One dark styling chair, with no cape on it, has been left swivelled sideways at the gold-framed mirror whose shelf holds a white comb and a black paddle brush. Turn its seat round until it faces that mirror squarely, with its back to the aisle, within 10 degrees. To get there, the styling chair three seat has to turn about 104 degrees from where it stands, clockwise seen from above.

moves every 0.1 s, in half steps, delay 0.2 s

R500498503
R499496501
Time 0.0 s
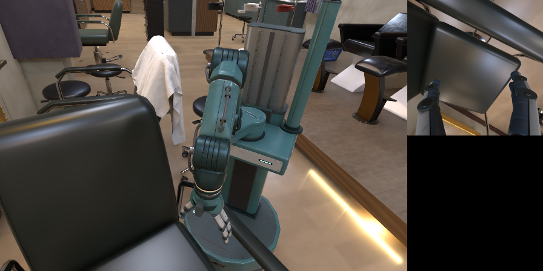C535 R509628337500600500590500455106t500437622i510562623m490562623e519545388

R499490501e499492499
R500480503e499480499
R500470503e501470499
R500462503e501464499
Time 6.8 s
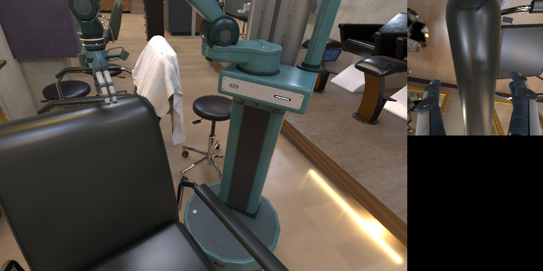C535 R432576408505600493560492420106t500437622i510562623m490562623e477491427

R506554500
R506560497
R504554496
R506538497
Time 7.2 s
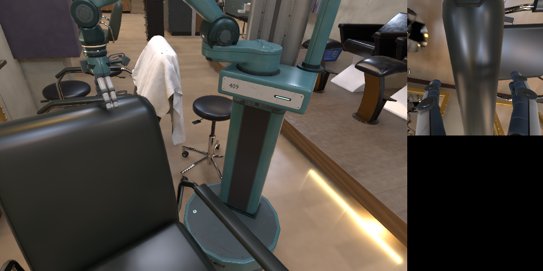C535 R432582408505600493560492420106t500437622i510562623m490562623e474493426

R506522500
R504510501
hold
hold
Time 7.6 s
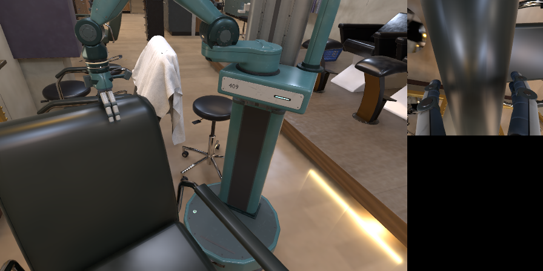C535 R432591407505600494560492420106t500437622i510562623m490562623e471497425

hold
R503498500t500508500i500492500m500492500
Rt500512500i500488500m500488500
Rt500511500i500489500m500489500
Ri500501500m500501500
Rt500507503i500493503m500493503
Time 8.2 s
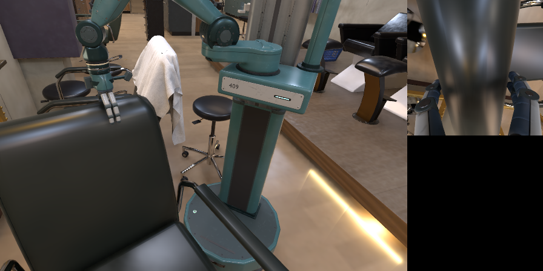C535 R433592407505600493560492420099t500444623i510557623m490557623e471497424

Rt500518504i500483504m500483504
Rt500525503i500474504m500474504
Rt500525502
R509500503501502501500t500526501i500475502m500475502
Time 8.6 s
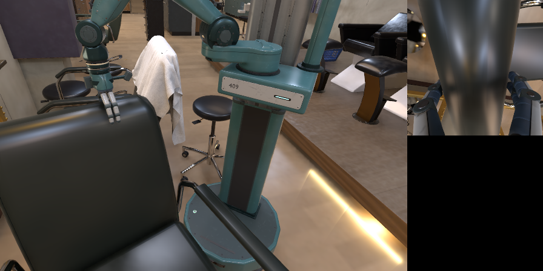C535 R433592407505600493560491420096t500446623i510557623m490557623e471497425

R520500508501506501500i500476502m500476502
R540502516501512501500
R560500524501518501500t500527501
R580500529501522499500
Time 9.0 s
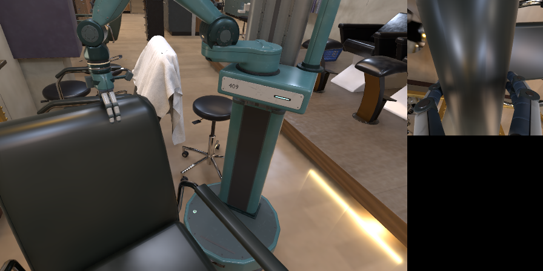C535 R434592408505600493558491419095t500446623i510555624m490555624e472496425

R596500530501528499500
R607500527503530500500
R611502523503532500500
R597502515501528499500
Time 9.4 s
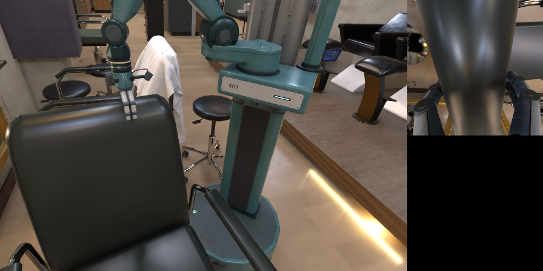C535 R448592413503600491545491411095t500446623i510555624m490555624e479488428

R567500508501518499500
R544502503503512500500e518492504
R535502501503510500500e517498514
R540502502501512499500e522500521
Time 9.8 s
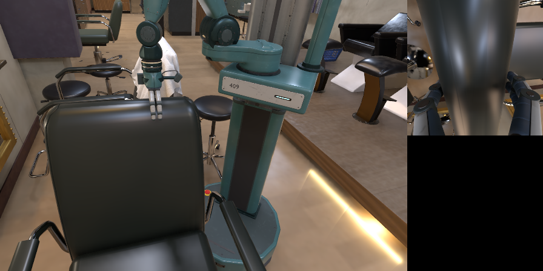C535 R468591416502600491528491404094t500446623i510555623m490555624e488482430

R545502502501512499500e524500518
R558502500503514500500e533500515
R569502497503520500500e543500516
R579502495501522499500e547504512
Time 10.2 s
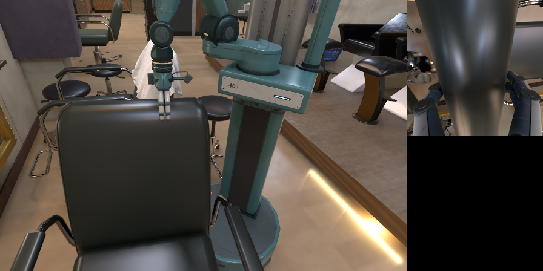C535 R475592416501600491520490402094t500446623i510555623m490555623e493482434

R590502489501526499500e554502507
R600502482504528498500e564502500
R604502475504530498500e565502493
R604502469501530499500e560502486
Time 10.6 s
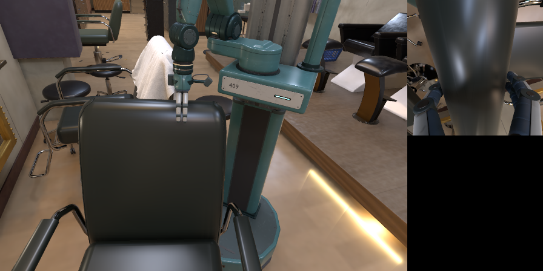C535 R491592415499600490504490401094t500446623i510555623m490555623e504482437

R601502463501530499500e557504480
R598502458503530497500e555508477
R598502452503530497500e547510465
R595502447501530499500e540510455
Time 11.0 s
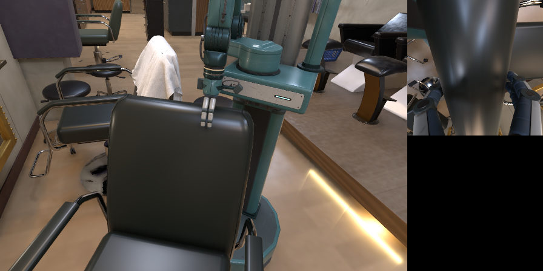C535 R513592408497600491482490402094t500446623i510555623m490555623e518482436

R590502440501530499500e535512445
R588502437503530497500e532514440
R583502430503530497500e531516436
R579502426501530499500e531518430
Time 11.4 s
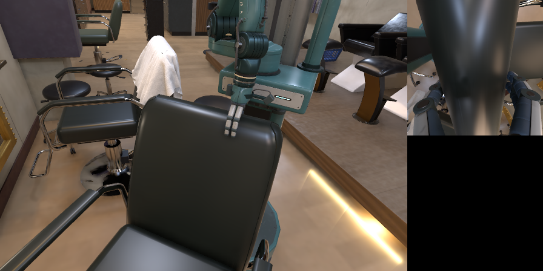C535 R533592397495600492460491409094t500446623i510555623m490555623e528484428

R576502420500530497500e529518426
R571502416500530497500e532518420
R567502412500532497500e533520419
R561502409500532497500e533524421
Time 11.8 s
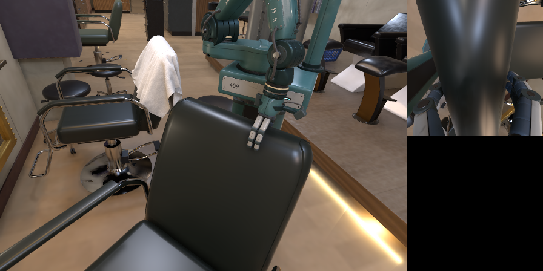C535 R549592382494600493441491420094t500446623i510555623m490555623e535488414

R557500405500530497500e531534430
R551502405500530497500
R544502401500530497500
R539502401500530497500
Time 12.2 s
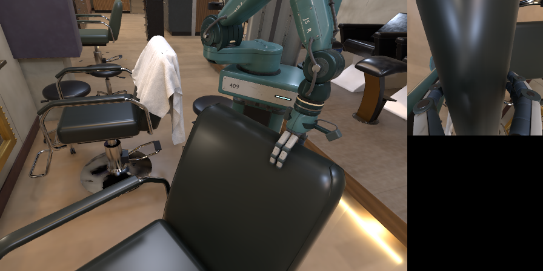C535 R562592363492600495424491436094t500446623i510555623m490555623e542494398

R532502409500528497500
R523502420500524497500
R515502437498518496500
R512502453498514496500
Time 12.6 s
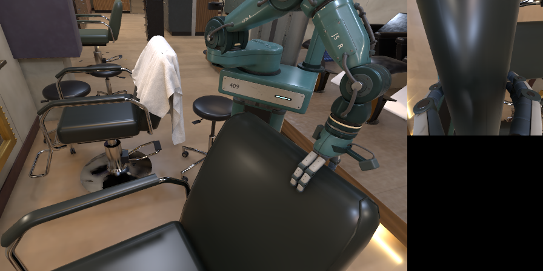C535 R571592343491600497412491454094t500447623i510556623m490556623e548502383

R508500469500510497500
R505500480
R501502490500502497500
hold
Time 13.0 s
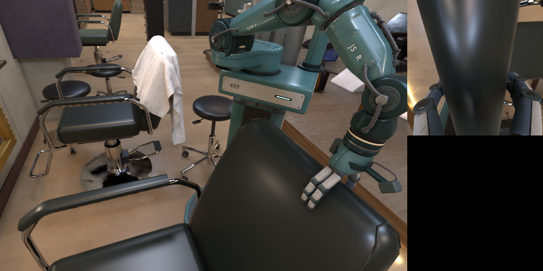C535 R573592332491600498407491464094t500447623i510556623m490556623e551507376

hold
R501496499t500519502i500481503m500482503
R503492500t500506501i500494501m500494501
R503482500t500499500i500501500m500501500
R503470500t500498500i500502500m500502500
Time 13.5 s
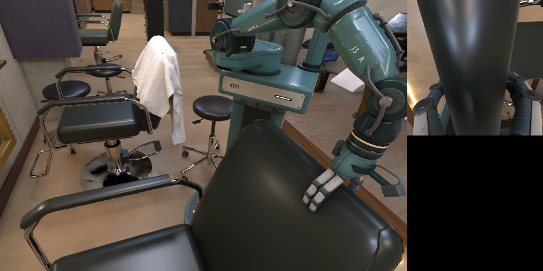C535 R573591331491600498407491465094t500447623i510556623m490556623e551507375

R502456504t500496500i500504500m500504500
R502442507t500492500i500506500m500506500
R503424511t500492499
R501410520
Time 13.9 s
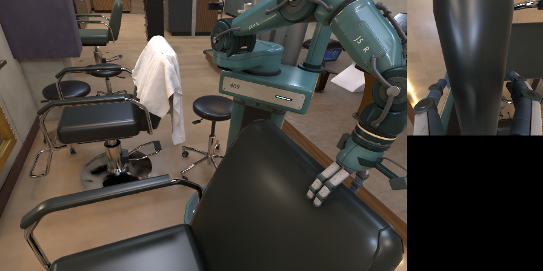C535 R574586331492600498407492464099t500445623i510558623m490558623e550504376

R490418543
R480436564
R478460570
R479482563
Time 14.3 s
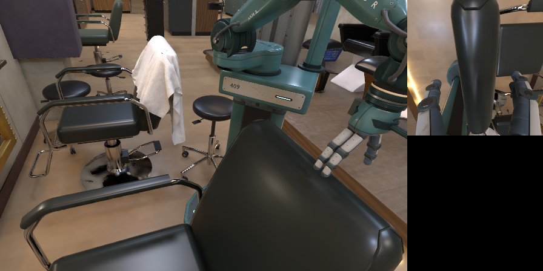C535 R574568336492600498407492464106t500437623i510563623m490563623e547495383

R487496537
hold
hold
R499500501
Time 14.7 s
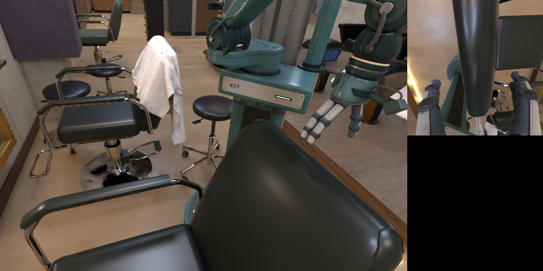C535 R570563348492600497407492465106t500437622i510563623m490563623e542488393

hold
hold
R497498506
R496498507
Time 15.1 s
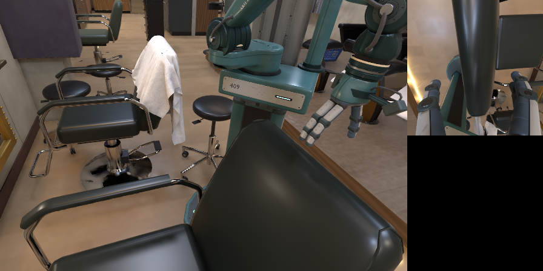C535 R570563348492600498407492464106t500437622i510563623m490563623e542488393

hold
R497500503
hold
hold
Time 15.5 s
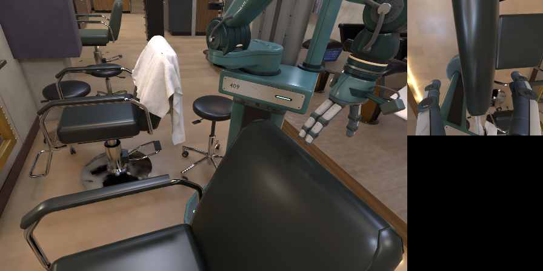C535 R570563348492600498407492464106t500437622i510563623m490563623e541488394

hold
hold
hold
hold
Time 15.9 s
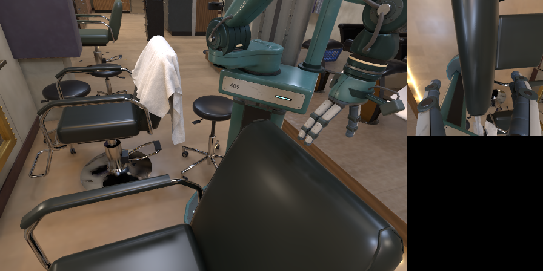C535 R569563348492600498407492464106t500437622i510563623m490563623e541488394

hold
hold
hold
hold
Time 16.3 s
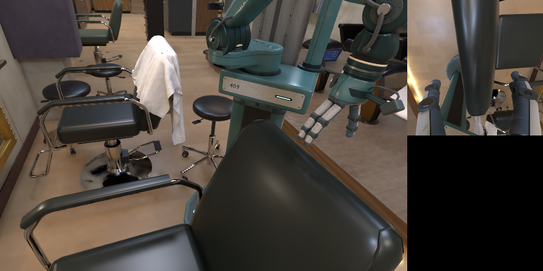C535 R569563348492600498407492464106t500437622i510563623m490563623e541488394

done
